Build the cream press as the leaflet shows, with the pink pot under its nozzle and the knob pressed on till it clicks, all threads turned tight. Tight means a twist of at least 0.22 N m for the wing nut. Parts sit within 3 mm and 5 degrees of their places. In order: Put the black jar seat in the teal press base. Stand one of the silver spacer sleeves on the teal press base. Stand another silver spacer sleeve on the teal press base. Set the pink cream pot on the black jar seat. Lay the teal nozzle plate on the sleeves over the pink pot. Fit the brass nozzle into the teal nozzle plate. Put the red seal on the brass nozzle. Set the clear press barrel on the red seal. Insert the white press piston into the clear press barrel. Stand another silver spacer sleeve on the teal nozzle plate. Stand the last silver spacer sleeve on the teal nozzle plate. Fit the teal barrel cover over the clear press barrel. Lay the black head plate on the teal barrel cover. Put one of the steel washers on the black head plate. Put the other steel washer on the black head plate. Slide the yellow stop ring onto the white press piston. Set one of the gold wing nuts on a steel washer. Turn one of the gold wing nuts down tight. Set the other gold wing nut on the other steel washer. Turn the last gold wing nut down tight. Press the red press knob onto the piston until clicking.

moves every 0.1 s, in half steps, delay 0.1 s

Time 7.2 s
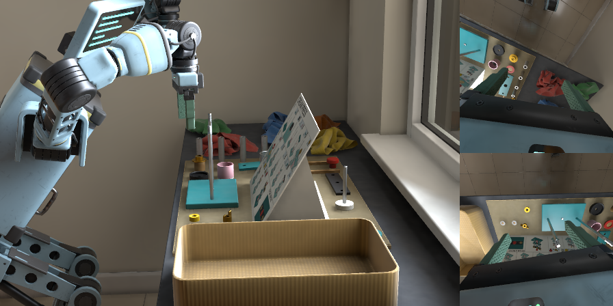C516 R469597662499600500477500597110e408563620 L450579781500600499477501597110e407560834

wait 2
R500502500 L500502500
Re500494497 Le499494504
hold
Re499486496 Le498488507
Re499484496 Le498486507
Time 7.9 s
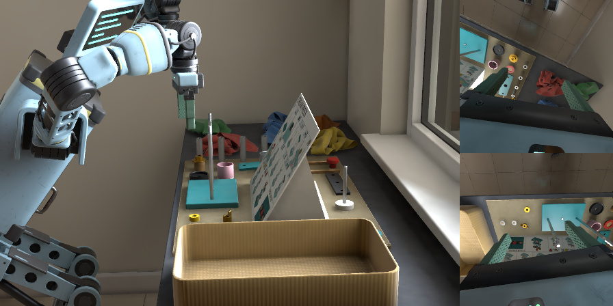C516 R468598662499600500477500597110e408561619 L450579781500600499477501597110e407559834

Re499480496 L500500500e497482508
Re500482494 Le498486510
R503502500e500478494 Le498482510
Re500476494 Le498480510
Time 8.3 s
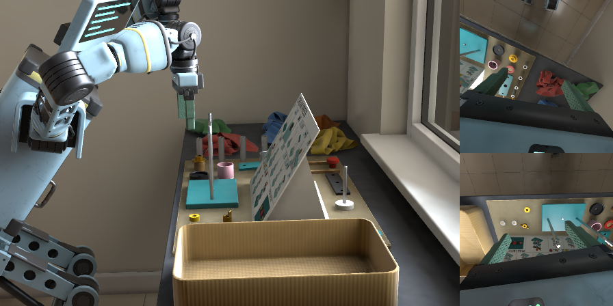C516 R469598662499600500477500597110e407557618 L450579781500600499477501597110e407555836

Re499474493 Le498480510
Re499474493 Le498478510
Re500472494 Le498478510
Re500472494 Le498478510
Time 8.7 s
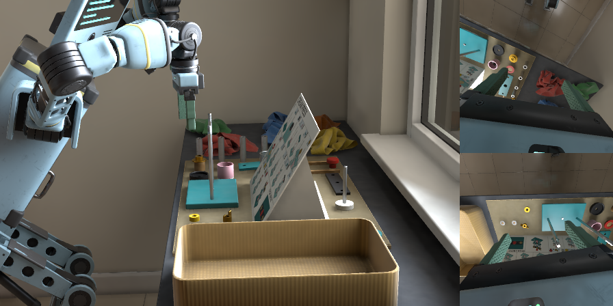C516 R469598662499600500477500597110e407551617 L450579781500600499477501597110e406550838

Re500472494 L500502500e498478510
Re501472496 Le498478510
Re501472496 Le500478508
Re501472496 Le500478508
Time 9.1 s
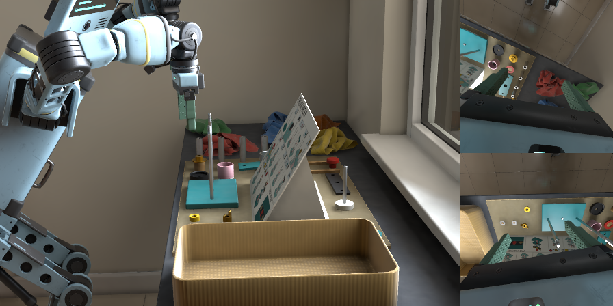C516 R469598662499600500477500597110e408545615 L450579781500600499477501597110e406546840

Re501470496 Le498478507
Re503470497 Le498476507
Re503470497 L499500501499500501500e498476507
Re504468499 Le498476507
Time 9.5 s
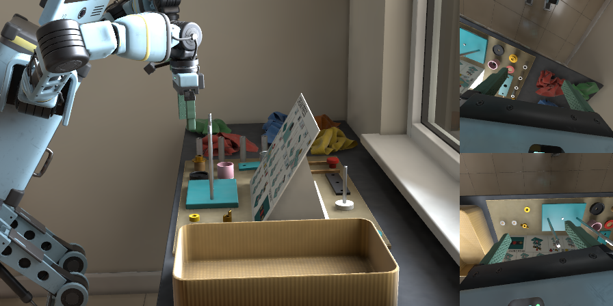C516 R469598662499600500477500597110e408538615 L450579781500600499477501597110e406540842

R501500499e504466499 Le497474506
Re504464501 Le497472503
R500500500e504466501 Le497474503
Re504468501 Le497476503
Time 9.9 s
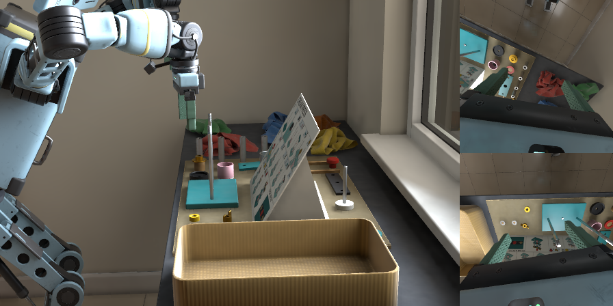C516 R469598661499600500477500597110e409531615 L450579781500600499477501597110e405535843

Re504472501 Le499478501
Re504478501 L500498500e499484501
R500498500e503482503 Le497486500
Re501486501 Le497488500
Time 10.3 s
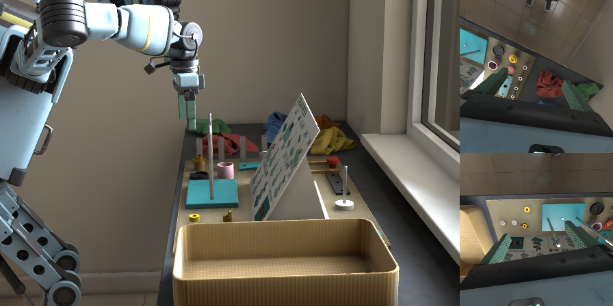C516 R469598662499600500477500597110e410526615 L450579781500600499477501597110e405531843

hold
Re500492500 L500496500e499492499
hold
hold
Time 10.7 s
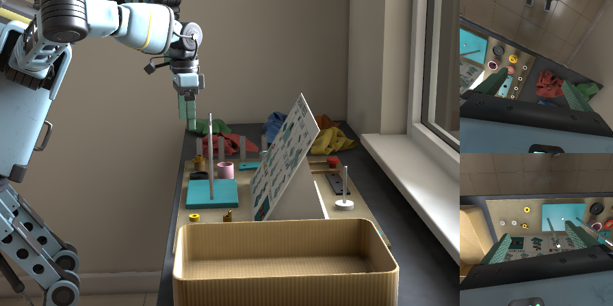C516 R469598662499600500477500597110e410524616 L450579781500600499477501597110e404529843

hold
hold
hold
R501498499
R499498496500502500500
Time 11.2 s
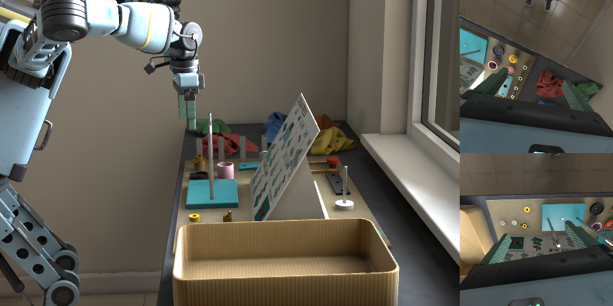C516 R469598661499600500477500597110e410524616 L450579781500600499477501597110e404529843

R497498491500504500500
R496498487500506500500
R495500483501506499500
R493500479501508499500e480504486
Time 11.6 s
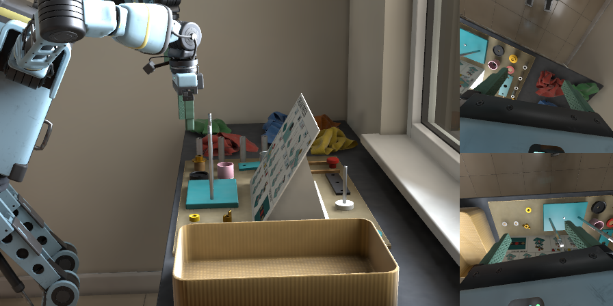C516 R468597659499600501480499598110e408525614 L450579781500600499477501597110e404529843

R489502474501510499500e480506486
R489502474501512499500e476510481
R486506472501514499500e475516480
R486506472503516500500e473518478
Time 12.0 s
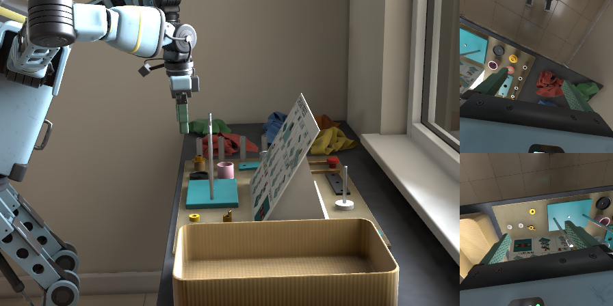C516 R465598653500600502489498599110e403528610 L450579781500600499477501597110e404529843

R483508474506516500500e472524477
R482512476506516500500e472526477
R479518479506516500500
R479520484507514502500
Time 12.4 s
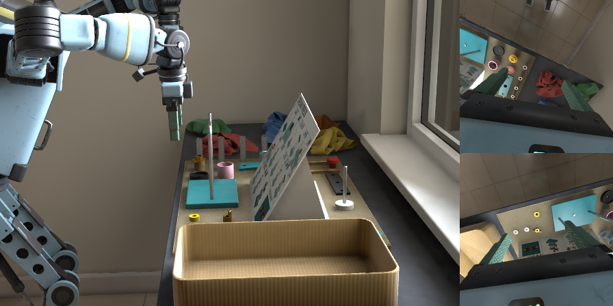C516 R462601648501600506501494600110e397534604 L450579781500600499477501597110e404529843

R480524491508514503500
R482526498508514503500e485540484
R482528507508512503500e483546483
R481528515508510503500e489552486
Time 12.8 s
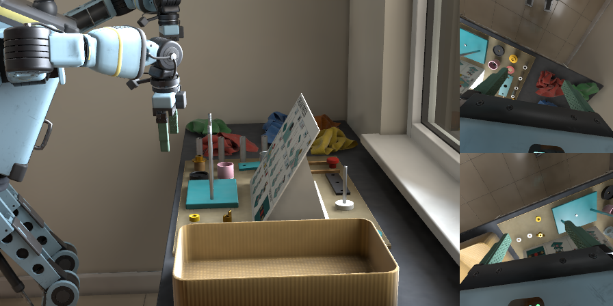C516 R458607648500599513511488599110e393543600 L450579781500600499477501597110e404529843

R486530522508508503500e494554489
R488530534511506503500e502558493
R491528542511504503500e507558496
R492526549510502504500
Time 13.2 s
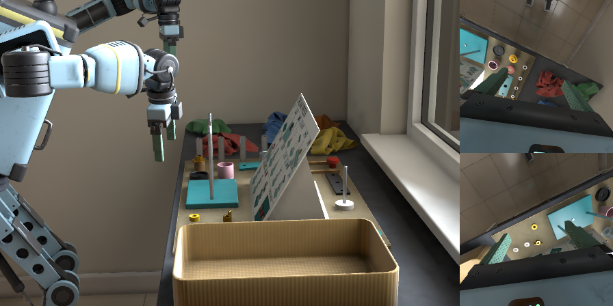C516 R455613655498598520516480597110e393556599 L450579781500600499477501597110e404529843

R494522556508498503500e525556506
R494520562507496502500e527552510
R496512568506494500500e534544515
R496510571506492500500e541536519
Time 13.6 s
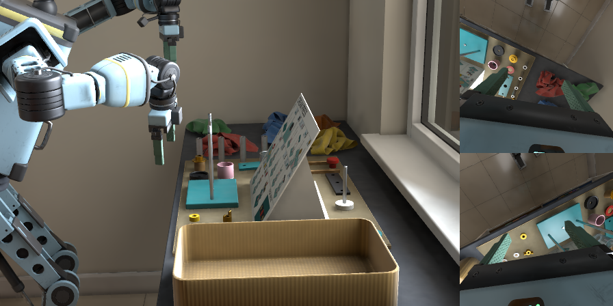C516 R453617668496597525514476596110e399567601 L450578781500600499477501597110e404529843

R498504572504490499500e545532523
R496500571501490499500e548526526
R496498571500488497500e551518529
R496496568497488494500e552514533
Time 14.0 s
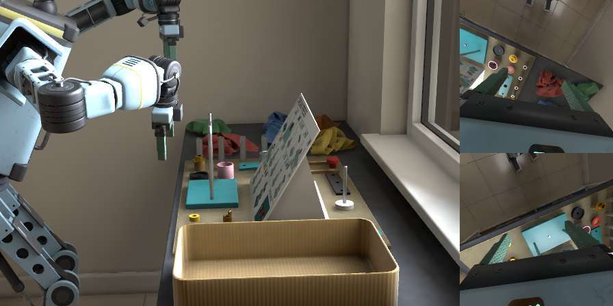C516 R452617684496596526506474596110e410573607 L450579781500600499477501597110e404529843

R495490564496488493500e550504532
R495488558496488493500e549496533
R494488554493486493500e548492532
R495486549492486491500e548486537
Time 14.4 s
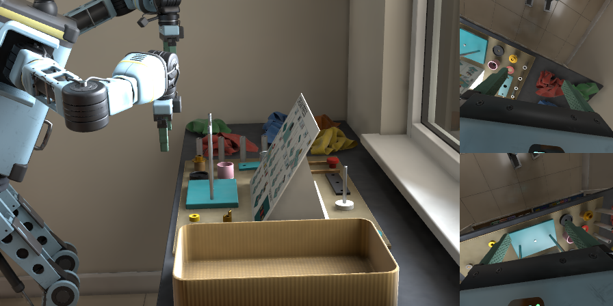C516 R451615696499598522495478597110e421572614 L450578781500600499477501597110e404529843

R495488544492488491500e543484536
R495488538493490490500e538478533
R494488534492490489500e534476529
R494486528490490490500e532474530
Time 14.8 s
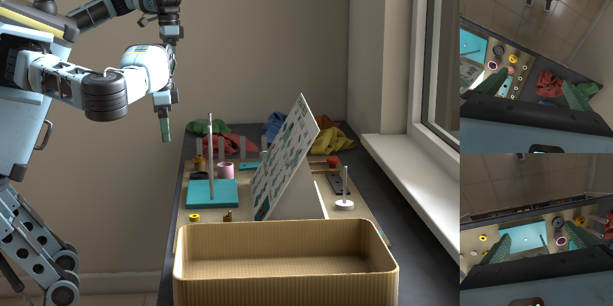C516 R450612705505599515485486598110e429568622 L450579781500600499477501597110e404529843

R497488523490492490500e528474529
R498490518490494490500e524474524
R498490516492494491500e520474523
R498492513493496493500e517476523
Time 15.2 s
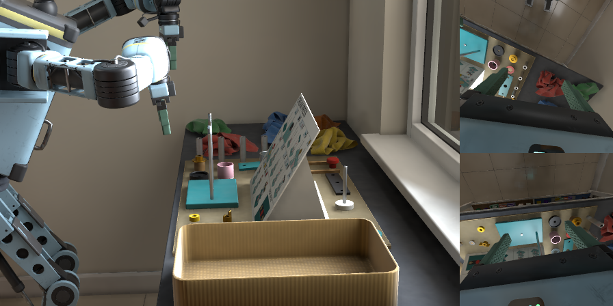C516 R449610709511599509479494598110e434562627 L450578781500600499477501597110e404529843

R500494508493496493500e513480516
R498494507494496494500
R500494506497498494500e507486513
R501496504497498497500e506490506
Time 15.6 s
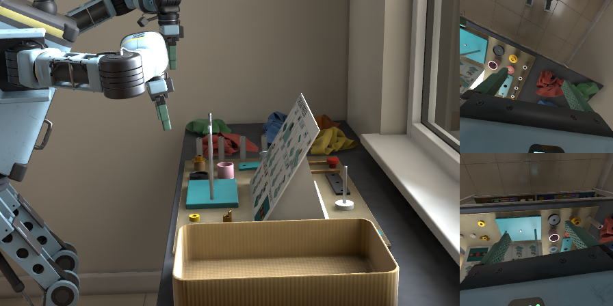C516 R449609711516599505477499597110e437559630 L450579781500600499477501597110e404529843

R501498501499498499500e503492506
R500500500499500499500
hold
hold
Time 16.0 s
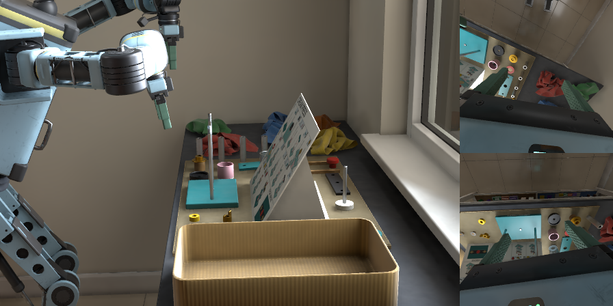C516 R449609711517598504476500597110e437558631 L450579781500600499477501597110e404529843

R500500500
R501500501 L499500499
R511496506500506500500 L490498501500500497500
R524490513500512500500 L479494504502500493500
R545480526500522497500 L462486507503500489500
R565472535500532497500 L448480509503500486500
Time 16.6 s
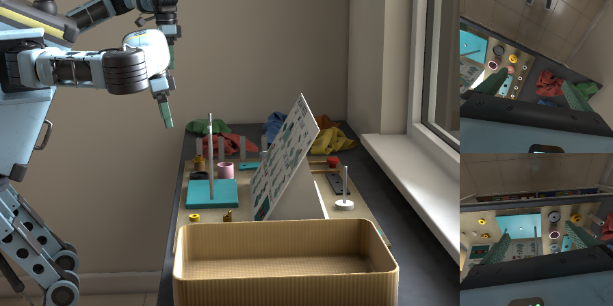C516 R453607713517598503482500598110e440557635 L447578781503600500477501597110e402528846

R577468542500540497500 L442478509504498482500
R581466546499542496500 L442480509506498480500
R581466546499542496500e530474577 L453484506504500487500
R583466545499542496500e526472578 L469490505
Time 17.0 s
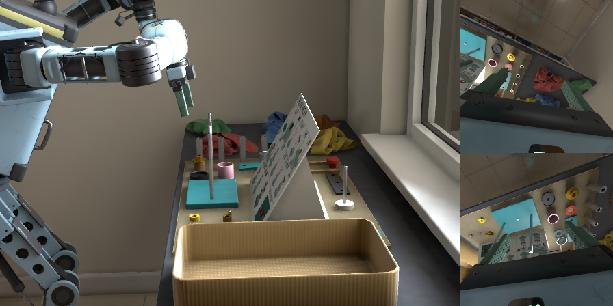C516 R469600722520598497512501599110e446553650 L435573783517598504476501597110e394523851

R584466544499542496500e522474579 L484496504
R583468545499542496500
R583464545499542496500
R581466546499542496500
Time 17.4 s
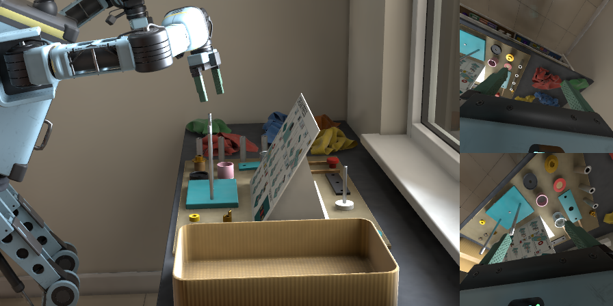C516 R487593732520597489542502591110e450548668 L432572783517598504477500597110e393523852

R574468542499544496500
R567474538497546494500 L500500500
R555480528499534496500
R539486520
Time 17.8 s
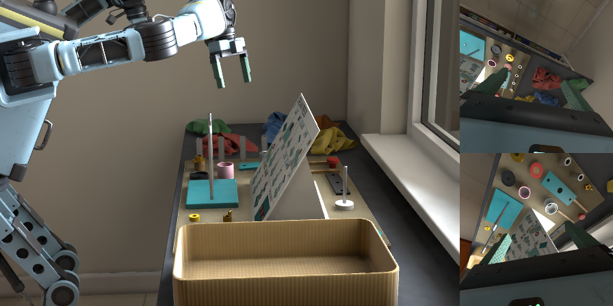C516 R502587741517597481569502572110e450545690 L432572783517598504477500597110e393523852

R525492512500502497500
hold
hold
R500498500
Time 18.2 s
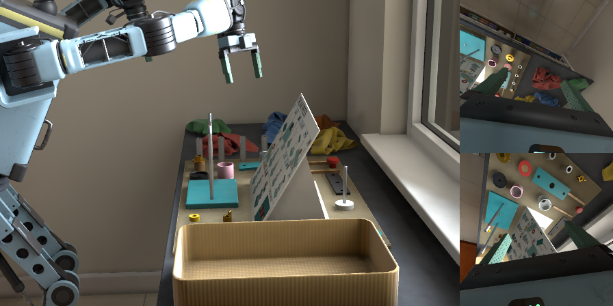C516 R506585743518597481571501570110e449545694 L432572783517598504477500597110e393523852

hold
R500496500501498499500
R501496501
R500496500500498500500
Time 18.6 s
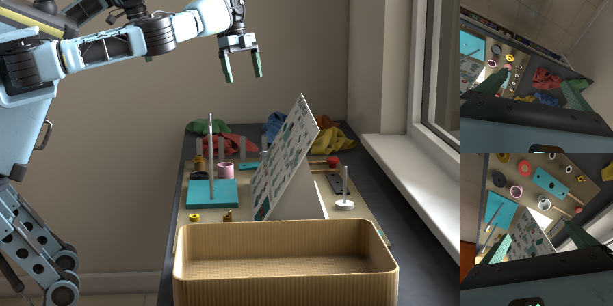C516 R507585743518597482571500571110e449545694 L432572783517598504477500597110e393523852

R500498500
hold
hold
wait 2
B500497501
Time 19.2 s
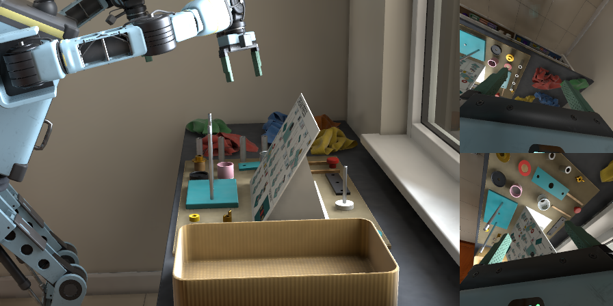C516 R507584743518597481570500571110e449544694 L432572783517598504477500597110e393523852

B501494502
B501491504
B502488505
B502486506
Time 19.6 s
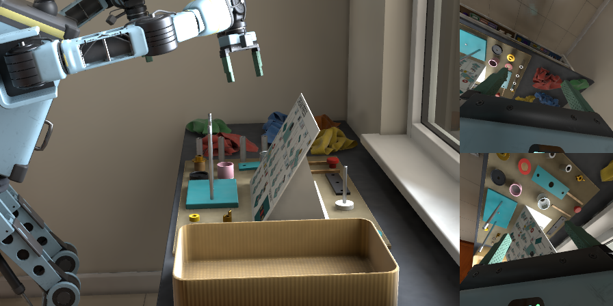C516 R508584742519597482570500572110e450544692 L433572781517598504476500597110e393523849

B503483506
B503480507
B503477509
B504475510
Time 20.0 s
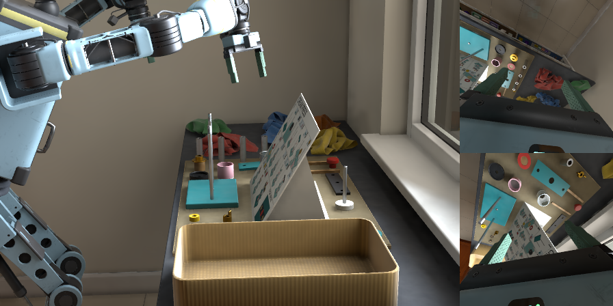C516 R511584738519597482568500573110e454544687 L435572775517598504473500596110e394523843

B504473511
B504471512
B505469512
B505467513
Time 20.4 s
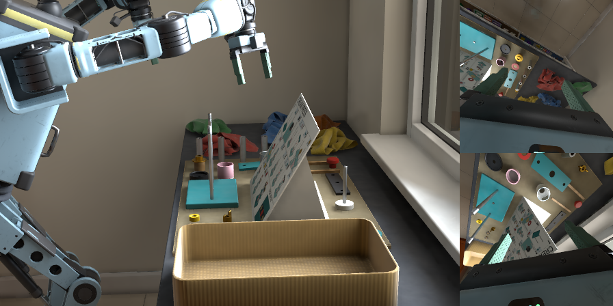C516 R515584732520597483565500576110e461544679 L438572767517598505470500595110e395523833

B505465514
B506464514
B506463514
B506462515
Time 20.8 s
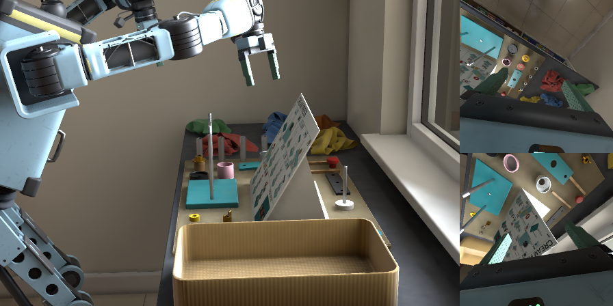C516 R521584725520597484562500578110e469544670 L443572757517598506466500594110e397523821

B506461516
B506461516
B506460516
B506460516
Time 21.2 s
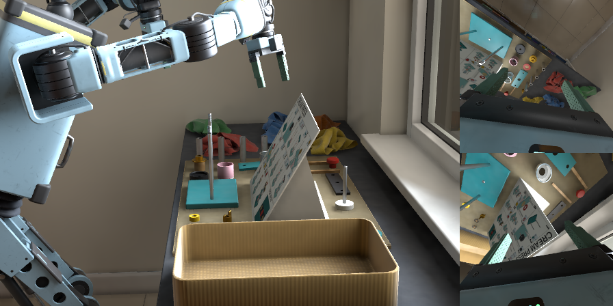C516 R528584718521597485558500581110e479544660 L448572746516598506462500592110e399523808

B506460516
B506460515
B506461515
B506462515
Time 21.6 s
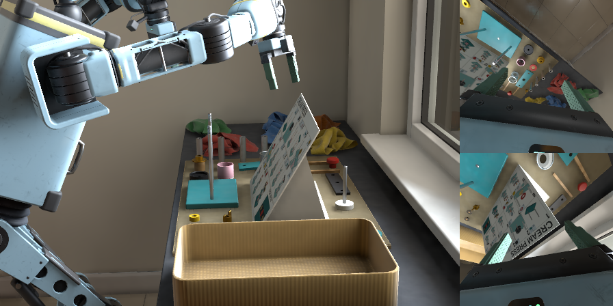C516 R536584711522597486554500584110e489544651 L454572734516598507457500590110e403523794

B506463515
B506464514
B505465514
B505467513
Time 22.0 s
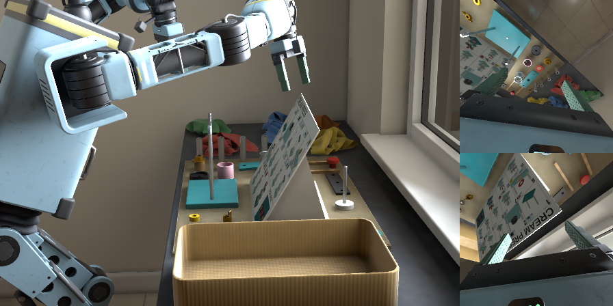C516 R543584705522597486551500586110e499544643 L461572725516598508454500589110e406523782

B505469512
B504471511
B504473511
B504475510
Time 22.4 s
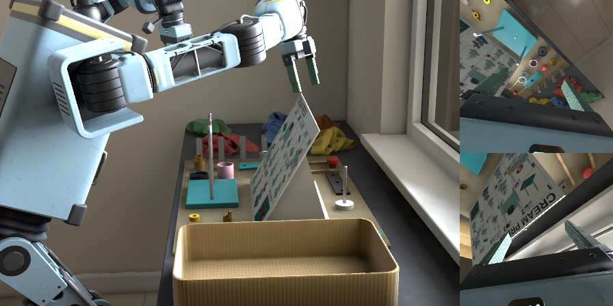C516 R549584700523597487548500588110e507544636 L466572717515598508450500587110e410523773

B503478509
B503480508
B503483507
B502486506
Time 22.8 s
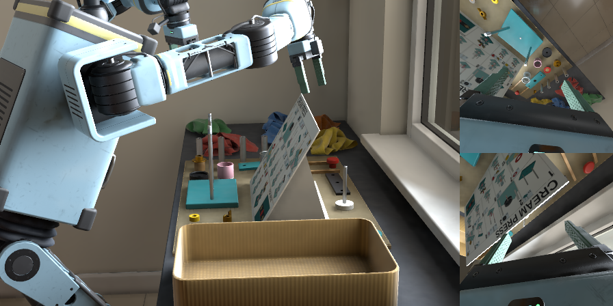C516 R553584697523597488546500589110e512544632 L469572712515598509448500586110e412523766

B501488504
B501491503
B501494502
hold
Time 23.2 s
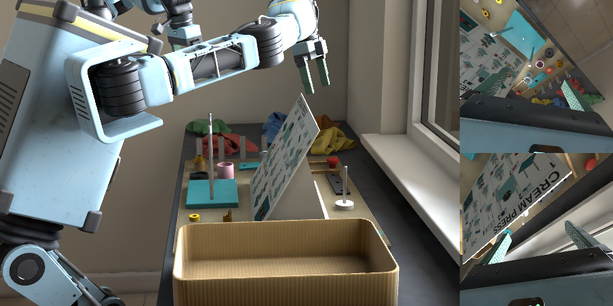C516 R555584695523597488545500589110e515544630 L471572710515598509447500585110e413523763

hold
hold
hold
hold
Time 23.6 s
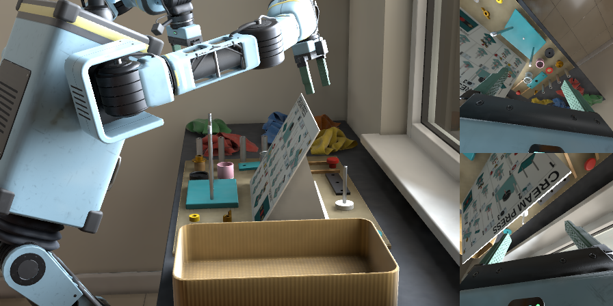C516 R555584695523597488545500590110e515544630 L471572710515598509447500585110e413523763

L501514504501504499500
L500532511500506497493
L500558520500512494500
L501578527502516493495
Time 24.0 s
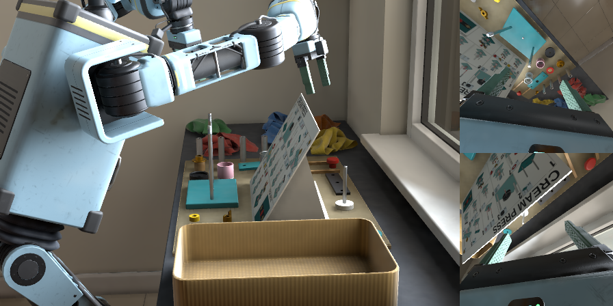C516 R555584695523597488545500590110e515544630 L471579712518598509452501587103e412527766

L502590531503520492500e480548531
L502594531503520489494
L502596531503520489500
L501596533502520490494
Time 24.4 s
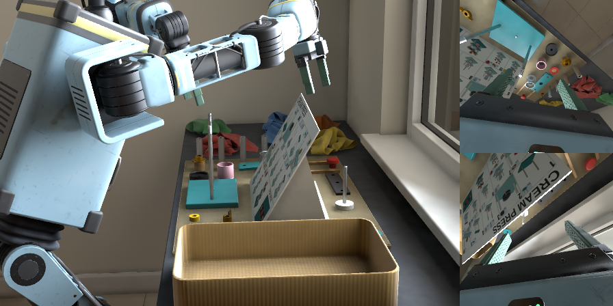C516 R555584695523597488545500590110e515544630 L472599719526596508465502594092e408539773

L501596533502522490500
L502596531503522489495e470556521
L502596531503520489500e473552515
L502596531503520489493e472552514
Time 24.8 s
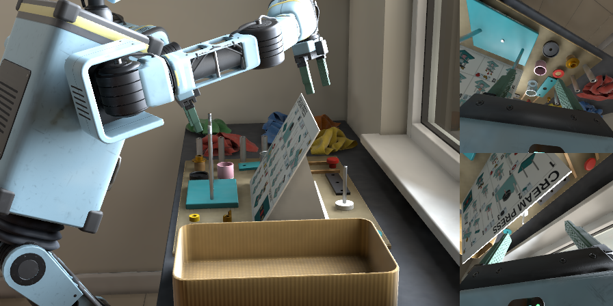C516 R555584695523597488545500590110e515544630 L472620726534594506480501598081e402552777

L502596531503522489500
L504590530503522489500
L501584524500516492500
L501572518500510494500
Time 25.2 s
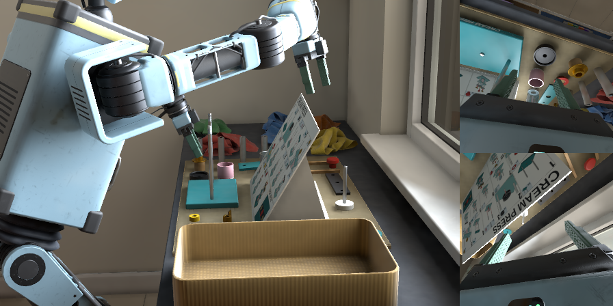C516 R555584695523597488545500590110e515544630 L473640732541591502495500600074e396563779

L500550511
L500528506501502499497
L501510501501500499497
hold
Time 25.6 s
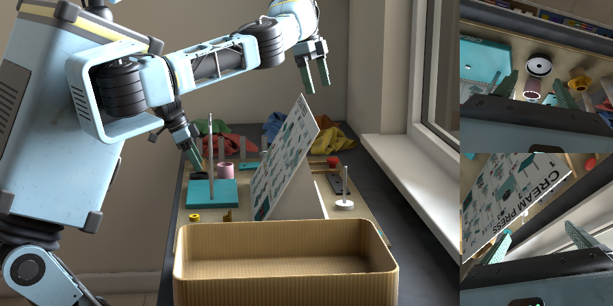C516 R555584695523597488545500589110e515544630 L473647734543590502498499600071e395567779

L499500499
hold
L500500500
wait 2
L500504503
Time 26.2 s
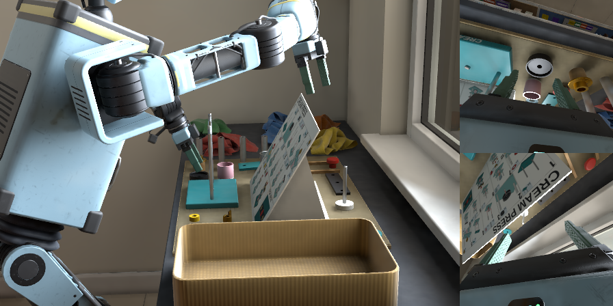C516 R555584695523597488545500589110e515545630 L473647734543590502497499600071e395567779

L500510503
L500520503
L500526503
L499526501
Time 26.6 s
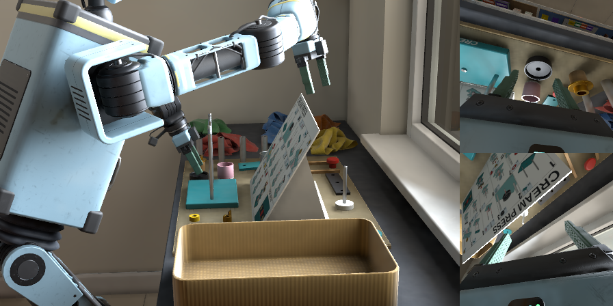C516 R555584695523597488545500590110e515545630 L473651735543590502498499600071e396569779

L499524501
L500520500
L500514500
Le503498500
